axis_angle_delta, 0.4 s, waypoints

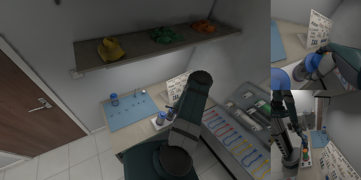R 469 -290 183, 6 6 -100, 72 -70 0, 72, tips 9 3 124, 24 89 126, 7 90 125. Base. Head -10 49. Camera 16 159 1078, 65 -11 -75, -17 -98 0

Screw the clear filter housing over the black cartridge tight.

position: -0.2 -0.3 0.0; rotation: 0.32 -0.41 -0.86 3.5; gripper: 5.9; thumb: 0.0 0.2 0.0; index: 0.0 -0.1 0.0; middle: 0.0 -0.1 0.0
base: 0.0 0.0 0.0
